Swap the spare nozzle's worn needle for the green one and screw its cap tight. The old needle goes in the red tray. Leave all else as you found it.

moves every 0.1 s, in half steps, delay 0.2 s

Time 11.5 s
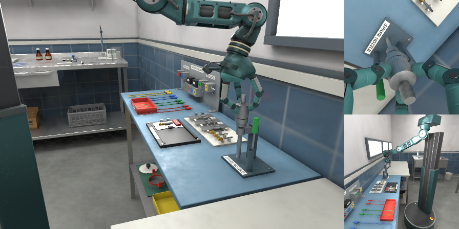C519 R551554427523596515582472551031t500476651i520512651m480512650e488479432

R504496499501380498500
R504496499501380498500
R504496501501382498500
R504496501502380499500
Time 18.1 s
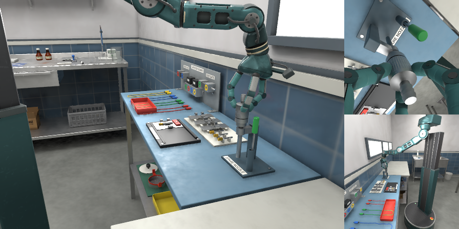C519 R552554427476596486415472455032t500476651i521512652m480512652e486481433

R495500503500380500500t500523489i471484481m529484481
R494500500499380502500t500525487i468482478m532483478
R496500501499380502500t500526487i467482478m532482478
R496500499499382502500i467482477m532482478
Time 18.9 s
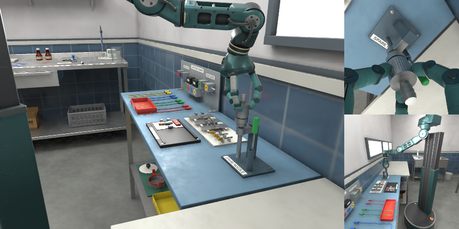C519 R551554427517596478556472422031t500476651i521512652m480512651e487481432

R499500498498382499500i467483478m532483478
R501500496498380499500i467483478m532483478
R501500498498380499500i467483478m532483478
R502500499498380499500i467483478m532483478
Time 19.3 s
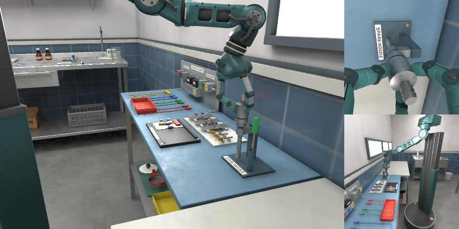C519 R551554427528596499595472491031t500476651i521512652m480512651e487480432

R502500499498380499500i467483478m533483478
R502500499499380498500i467483478m533483478
R504500499499380498500i467483478m533483478
R504500501501380498500i467483478m533483478
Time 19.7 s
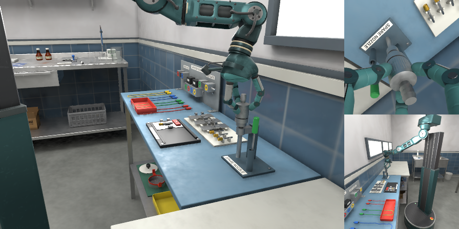C519 R551554427519596520569472567031t500476651i521512652m480512652e488479432

R504498501501380498500i467483478m533484478
R503498503501380498500i467484478m533484478
R503496503501378498500i467484478m533484478
R503494505501380498500i467484478m533484479
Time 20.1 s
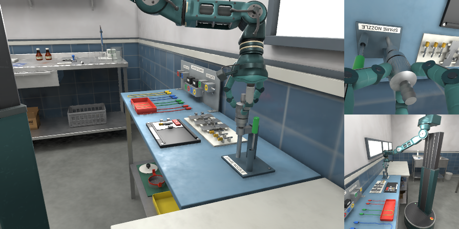C519 R552554427497596528495471596031t500476651i521512652m480512652e487480433

R503494505501380498500i467484478m533484479
R502492507502384499500i467484478m533484479
R501492504502406499500i467484478m532484479
R501492504502434499500i467484478m532484479
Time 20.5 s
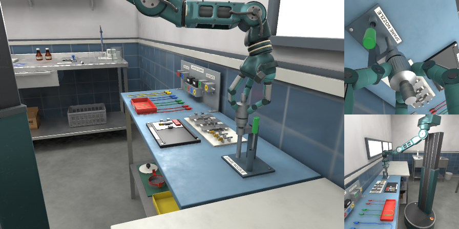C519 R552554427475596514419471551031t500476651i521512652m480512652e487481433

R499492502502466499500i467484478m532484479
R499492502502488499500i467484478m532485479
Ri467484478m532485479
Ri467484478m532485479
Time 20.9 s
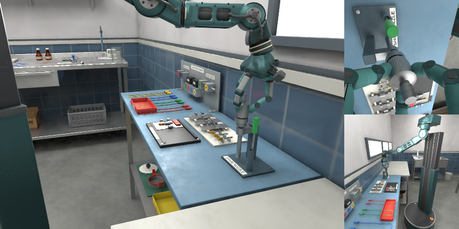C519 R552554427472596506407471524031t500476651i521512652m480512652e486481433

R499494502t500520491i474488485m525488486
R499496502t500507497i491496496m509496496
R499500502500504500500t500499500i501500500m499500500
R500500500500510500500t500499500
R500500500500516500500t500499500i501501500m499501500
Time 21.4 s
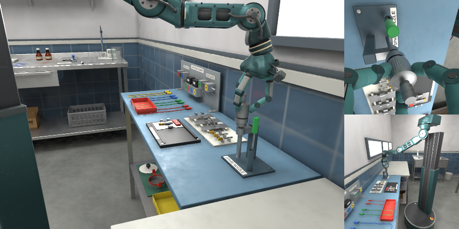C519 R552554427473596507407472524033t500475651i522513652m479512652e487481433

R498502499502534501500t500498500i501501500m499501500
R498502499500556500500t500496500i503502500m497502500
R497500497500584500500
R497500497500604500500
